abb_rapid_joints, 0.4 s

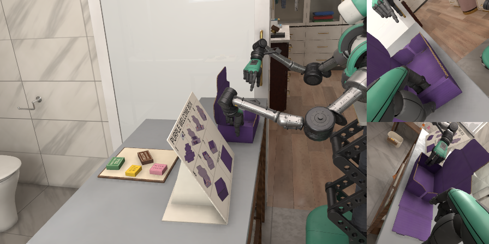R joints 48 30 -16 95 78 -98 -46, 515 -160 130, 2 9 -100, 18 98 10, 66, tips 15 -8 124, 15 102 125, 6 44 74, -10 40 66, -21 39 60. L joints 53 39 -31 76 88 -93 -70, 535 220 45, -1 -5 -100, 1 100 -5, 4, tips 15 -37 123, 23 -57 125, 5 -56 124, -10 -43 56, -22 -42 51. Torso joints 243. Base. Camera 299 1531 645, 32 -87 -38, -95 -31 -8
T_ROB_R: MoveAbsJ [47.8,30.1,-16.1,94.7,77.7,-97.9,-45.5], vmax, fine, tool0;
T_ROB_R: g_MoveTo 66.0;
T_ROB_R: Set_thumb [15.2,-7.9,124.2];
T_ROB_R: Set_index [15.2,102.4,124.8];
T_ROB_R: Set_middle [6.0,43.9,74.3];
T_ROB_R: Set_ring [-10.3,40.2,65.7];
T_ROB_R: Set_little [-21.1,38.9,59.7];
T_ROB_L: MoveAbsJ [52.7,38.6,-30.8,76.2,88.2,-92.6,-70.1], vmax, fine, tool0;
T_ROB_L: g_MoveTo 4.1;
T_ROB_L: Set_thumb [15.3,-37.4,123.4];
T_ROB_L: Set_index [23.4,-56.6,124.8];
T_ROB_L: Set_middle [4.6,-56.3,124.0];
T_ROB_L: Set_ring [-10.3,-43.3,55.8];
T_ROB_L: Set_little [-21.9,-41.9,51.4];
Set_torso [243.3];
Set_base [0.0,0.0,0.0];

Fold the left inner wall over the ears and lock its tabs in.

T_ROB_R: MoveAbsJ [46.5,29.1,-18.0,91.5,75.7,-95.2,-49.3], vmax, fine, tool0;
T_ROB_R: g_MoveTo 43.1;
T_ROB_R: Set_thumb [15.1,10.2,114.9];
T_ROB_R: Set_index [15.3,87.2,121.4];
T_ROB_R: Set_middle [6.0,43.9,74.2];
T_ROB_R: Set_ring [-10.4,40.4,65.6];
T_ROB_R: Set_little [-20.7,38.8,59.8];
T_ROB_L: MoveAbsJ [53.3,38.6,-30.7,76.1,88.4,-93.3,-69.7], vmax, fine, tool0;
T_ROB_L: g_MoveTo 10.0;
T_ROB_L: Set_thumb [15.5,-33.8,123.8];
T_ROB_L: Set_index [23.7,-59.7,125.0];
T_ROB_L: Set_middle [4.6,-59.5,124.2];
T_ROB_L: Set_ring [-10.6,-43.3,55.2];
T_ROB_L: Set_little [-21.3,-41.9,51.4];
Set_base [-0.1,0.0,0.0];
